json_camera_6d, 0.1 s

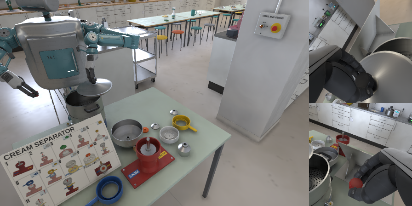R -593 -53 878, 36 52 78, 69 42 -59, 20, tips 15 28 125, 21 63 126, 5 63 125. L -358 -139 1035, 0 82 57, -13 -57 81, 29, tips 14 -24 124, 20 -68 125, 4 -68 125. Base. Camera 824, 0 -82 -57
{"right": {"position": [-0.593, -0.053, 0.878], "rotation": [0.630, -0.749, 0.207, 0.690, 0.416, -0.592], "gripper": 0.020, "thumb": [0.015, 0.028, 0.125], "index": [0.021, 0.063, 0.126], "middle": [0.005, 0.063, 0.125]}, "left": {"position": [-0.358, -0.139, 1.035], "rotation": [-0.991, 0.078, -0.108, -0.133, -0.570, 0.811], "gripper": 0.029, "thumb": [0.014, -0.024, 0.124], "index": [0.020, -0.068, 0.125], "middle": [0.004, -0.068, 0.125]}, "base": [0.000, 0.000, 0.000]}

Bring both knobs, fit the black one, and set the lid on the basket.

{"right": {"position": [-0.594, -0.052, 0.879], "rotation": [0.629, -0.749, 0.207, 0.690, 0.416, -0.592], "gripper": 0.005, "thumb": [0.017, 0.045, 0.120], "index": [0.020, 0.050, 0.122], "middle": [0.005, 0.058, 0.123]}, "left": {"position": [-0.373, -0.132, 1.025], "rotation": [-0.956, 0.170, -0.240, -0.295, -0.549, 0.783], "gripper": 0.014, "thumb": [0.017, -0.051, 0.115], "index": [0.020, -0.051, 0.120], "middle": [0.004, -0.058, 0.122]}, "base": [0.000, 0.000, 0.000]}
